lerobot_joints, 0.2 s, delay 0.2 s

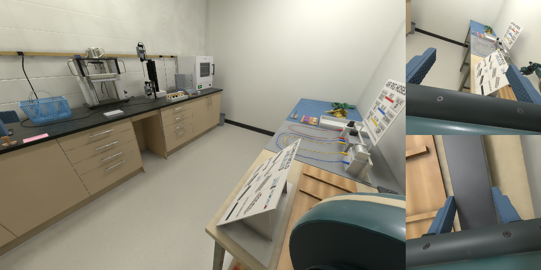R joints -50 35 80 82 -126 69 5, 29 -791 82, 19 -45 -87, -92 -38 0, 56. L joints 46 30 5 122 -83 79 -1, 412 139 487, 34 -94 -7, -93 -35 13, 110. Torso joints 463. Base. Camera 110 -43 567, 78 -40 -49, -46 -89 0
{"right_j1.pos": -50.2, "right_j2.pos": 35.4, "right_j3.pos": 79.7, "right_j4.pos": 81.7, "right_j5.pos": -126.1, "right_j6.pos": 69.4, "right_j7.pos": 5.3, "right_grip.pos": 51, "left_j1.pos": 46.2, "left_j2.pos": 29.7, "left_j3.pos": 5.3, "left_j4.pos": 122.3, "left_j5.pos": -82.6, "left_j6.pos": 78.9, "left_j7.pos": -0.8, "left_grip.pos": 100, "t1.pos": 462.8, "forward.pos": 0.0, "left.pos": 0.0, "turn_left.pos": 0.0}

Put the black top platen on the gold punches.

{"right_j1.pos": -49.7, "right_j2.pos": 34.9, "right_j3.pos": 78.8, "right_j4.pos": 81.4, "right_j5.pos": -126.6, "right_j6.pos": 68.2, "right_j7.pos": 5.4, "right_grip.pos": 41, "left_j1.pos": 46.1, "left_j2.pos": 29.7, "left_j3.pos": 5.4, "left_j4.pos": 122.2, "left_j5.pos": -82.5, "left_j6.pos": 78.9, "left_j7.pos": -0.9, "left_grip.pos": 100, "t1.pos": 462.9, "forward.pos": 0.1, "left.pos": 0.0, "turn_left.pos": 0.0}
